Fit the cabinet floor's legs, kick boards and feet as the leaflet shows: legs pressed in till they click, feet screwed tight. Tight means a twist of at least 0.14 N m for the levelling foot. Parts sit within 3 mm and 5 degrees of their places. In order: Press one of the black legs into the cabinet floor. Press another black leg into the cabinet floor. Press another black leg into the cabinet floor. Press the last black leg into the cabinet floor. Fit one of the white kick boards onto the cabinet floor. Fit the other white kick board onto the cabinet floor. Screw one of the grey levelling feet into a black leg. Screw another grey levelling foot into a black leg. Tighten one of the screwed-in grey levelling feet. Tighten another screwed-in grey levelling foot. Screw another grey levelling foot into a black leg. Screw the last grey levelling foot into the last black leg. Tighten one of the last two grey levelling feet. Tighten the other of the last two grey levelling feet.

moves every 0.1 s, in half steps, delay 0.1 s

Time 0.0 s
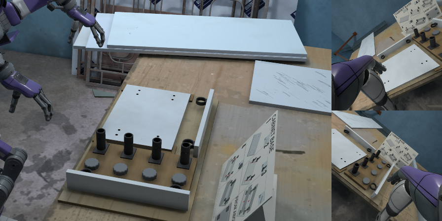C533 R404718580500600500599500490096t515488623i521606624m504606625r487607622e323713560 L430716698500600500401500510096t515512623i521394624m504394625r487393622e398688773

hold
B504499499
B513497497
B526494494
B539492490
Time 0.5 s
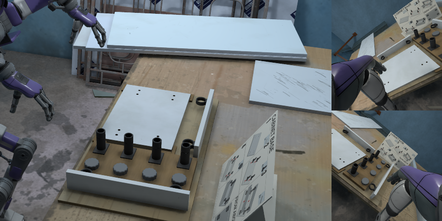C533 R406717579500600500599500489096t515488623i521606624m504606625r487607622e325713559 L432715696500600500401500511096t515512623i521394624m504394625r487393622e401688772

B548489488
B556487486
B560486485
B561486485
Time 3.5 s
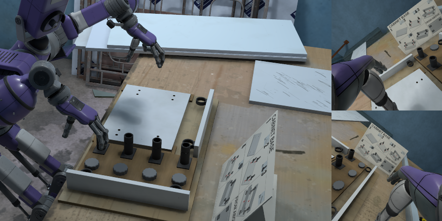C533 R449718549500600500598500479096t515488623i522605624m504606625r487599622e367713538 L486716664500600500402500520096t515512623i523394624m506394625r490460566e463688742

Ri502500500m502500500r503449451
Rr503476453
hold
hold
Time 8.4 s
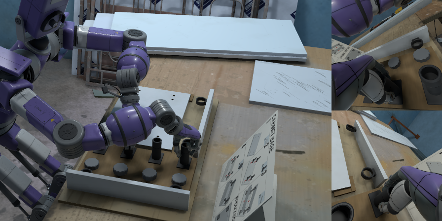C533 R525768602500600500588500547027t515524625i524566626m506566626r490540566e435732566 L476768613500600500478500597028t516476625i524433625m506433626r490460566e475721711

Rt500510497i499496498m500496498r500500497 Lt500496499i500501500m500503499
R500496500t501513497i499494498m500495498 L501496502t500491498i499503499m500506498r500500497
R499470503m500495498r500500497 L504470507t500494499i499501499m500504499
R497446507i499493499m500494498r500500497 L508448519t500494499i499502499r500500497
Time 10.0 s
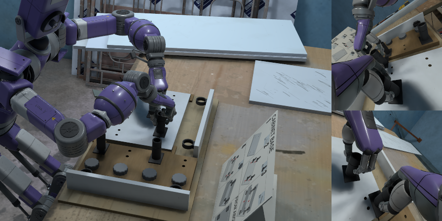C533 R503760635500600500588500547025t515525624i524565626m506566625r490542556e436731566 L498760667501600500478500597026t515475624i523433625m506434625r490458557e461719754

R493526514 L538502592
R498510504 L540502595
L539500594
L539502594e476492525
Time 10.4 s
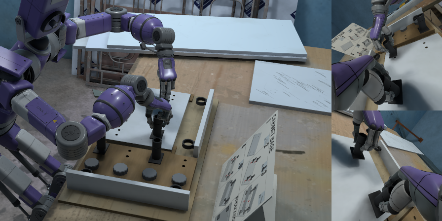C533 R501765638500600500588500547025t515525624i524565626m506566625r490542556e436735567 L508761690500600500478501597026t515475624i523433625m506434625r490458557e452720765

R500500500e501490497 L537502590t501492499i500504500m500505499r500499499
Re499492498 L537502586t501490498i500504499m499506498
L527514568t501489498i500505499
L518526546
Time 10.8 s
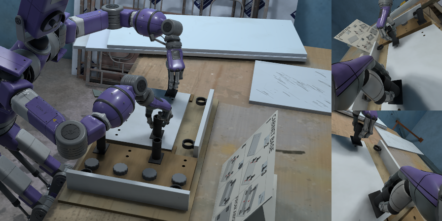C533 R501765638500600500588500547025t515525624i524565626m506566625r490542556e436734567 L515762708500600499478501598026t515475624i524434625m506434625r490457556e449719768

L510518522t501491498i499504499m500505498
Lt501493499i499503500m500504499
hold
Li500503499
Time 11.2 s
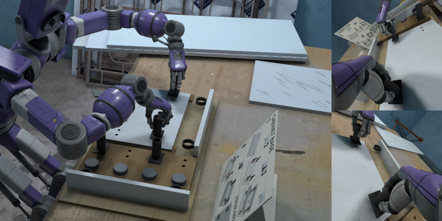C533 R501765638500600500588500547025t515525624i524565626m506566625r490542556e436734567 L516765711500600500478500597026t516475624i523433625m506434625r490457556e449719768

R500500500
R501504502500504500500 L501506497
R501508502500506500500 L501512497
R501510502 L501512497
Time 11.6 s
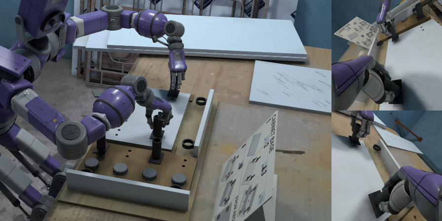C533 R501765638500600500589500546025t515525624i524565626m506566625r490542556e436734567 L517765711500600500478500597026t516475624i524433625m506434626r490457556e449720768

R501510502 L500510500
R500510500 L500510500
R498510501 L500510500
R500508500 L499510503t500492498i499504499
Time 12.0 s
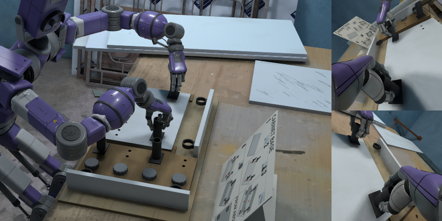C533 R501767638500600500589500545025t515525624i524565626m506566625r490542556e436735568 L517767711501600500478500597026t516474624i524433625m506434625r490457556e449720768

L499510503t500490498m500505498
Li499505499
Lt500490498m500506498
L500506500
L500496500
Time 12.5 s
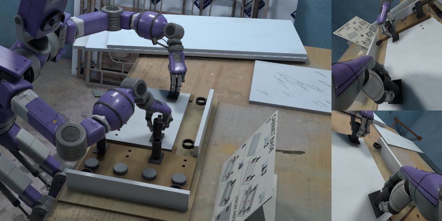C533 R501768638500600500589500545025t515525624i524565626m506566625r490542556e436736568 L517767711501600500478500597025t516474624i524433625m506434625r490457556e449720768

L499486503
L501484502t500491498i499504499m501505498
L500492500t499493499i500503500m501504499
hold
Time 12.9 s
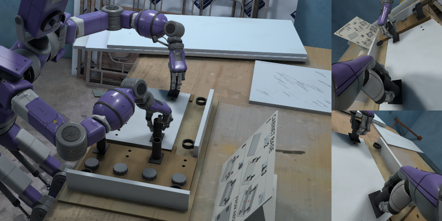C533 R501768638500600500589500545025t515525624i524565626m506566625r490542556e436736568 L517765711500600500478500597026t516474624i523434625m506434625r490457556e449720768

Lt500493498
Li499503499
Rt502512497r500501500 L500504500500496500500
L500510500500494500500
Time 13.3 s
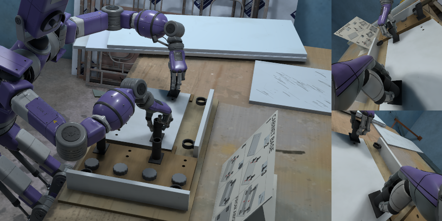C533 R501768638500600500589500545025t515525624i524565626m506566625r490542556e436736568 L517765711500600500477500597026t515475624i524434625m507434626r490457556e449720768

L500512500
L500510500
L500510500
L500510500
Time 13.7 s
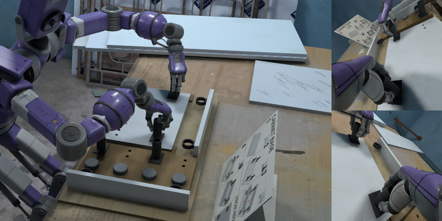C533 R501768638500600500589500545025t516525624i524565626m506566625r490543556e436736568 L517768711500600500475500597026t515475624i524434625m507434626r490457556e448721768

hold
hold
Lt502493499m499504498
hold
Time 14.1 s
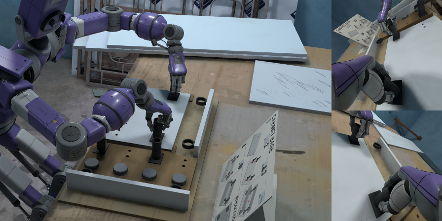C533 R501768638500600500589500545025t516525624i524565626m506566625r490543556e436736568 L517769711500600500475500597026t515475624i524434625m507434626r490457556e448721768

Rt502516496i499490497m500492497 L500500500t502489498i499504499m500506498r500500501
Rt503531489i498483494m499485494r500499501 L500504500t502478494i499510497m500510496r500501502
Rt505545478i496476489m499478489 L500508500t503468488i498515495m500515494
R500502500t506546477i496476489m499478489r500500501 L500514500t503467487i498516495m499516493r499500500
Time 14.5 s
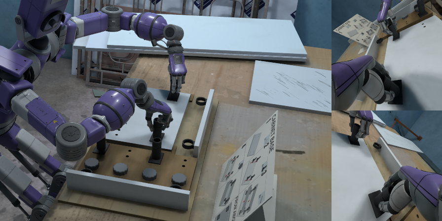C533 R501768638500600500589500545023t516526624i524564625m506565625r490543556e436736568 L517769711500600500475500597024t516474624i524434625m506434625r490457557e448721768

Rt506546476i496475489m499478489r500501500 L500518500t503467487i498517495m499517493r500499499
R500504500r500501499 L500526500t504463484i497519494m499519492
Rt507545477 L500532500t504459481i497521493m499520491
R503504498 L500532500t505455477i496522491m499523489r500500499
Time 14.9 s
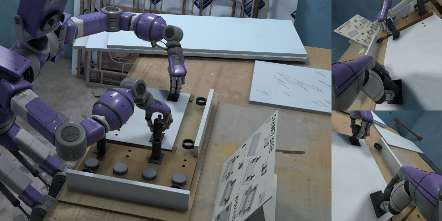C533 R500768639500600500589500546022t512527624i516565625m498563625r490543556e436736568 L517770711501600499475501597023t516474624i524435625m506436625r490457557e448722768

R505506497 L500528500
R505514497 L502518499m503521490
R505522497 L502506499m506518491
R505526497t509546476i504474489 L501498497
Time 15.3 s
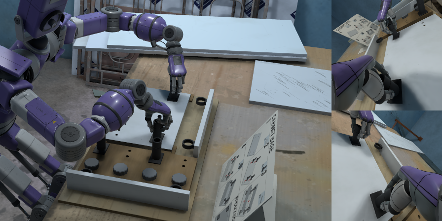C533 R501769639500600501589499546022t512526624i516565625m499563624r490543556e436736568 L517770711501600500475500597022t517473624i523434625m505437625r490457556e448722768

R504530495 L495494496m498524487
R503532493i504476491 L498492497
R503526493
R501516494 Lm504521488
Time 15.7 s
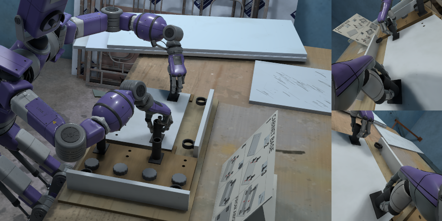C533 R501770639501600500589499546021t514526624i523562624m499561624r490543556e435737568 L516770711500600500475500597021t516472624i522434625m500438625r490457556e448722768

R502504499
R501496502 Lm505518490
R501490502
R501490502
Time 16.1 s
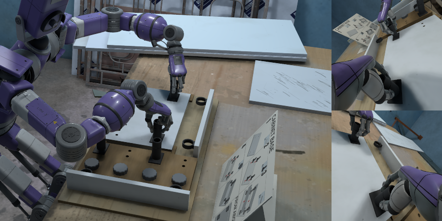C533 R501770638499600500589501545019t515528624i528561625m499561624r490543556e436737568 L517770711500600500475500597021t517473624i522434625m501439624r490457556e448722768

hold
R501492502
hold
Rt504535486i493483493m506485493 Lt502465485i498518494m502516492
R501494502t501513497i497494498m502495498 L498498497t500487497i500506499m501505498
R501498502t500499500i501500500m499500500 L498500497t500501500i500499500m500499500
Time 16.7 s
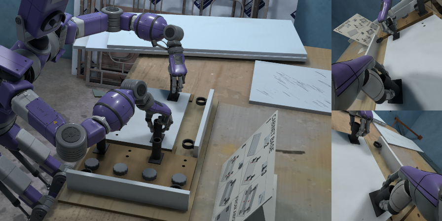C533 R501769638500600500589501545020t516528624i528563625m501562625r490543556e435736568 L517770711501600500475500597022t517473624i523434625m502439624r490457556e448722768

Ri501500499m497500499 Lt500501500m500498500
R499492503t500499499i501501499m499501499 L498494497t500501500i499498500m500498500
R499470503t500499500i500502500m499502500 L499464498t500501500i500497500m500498500
R499444498t500496500i499507501m501507501r500499503 L495434496t500504499i500494500m500494500r500501502
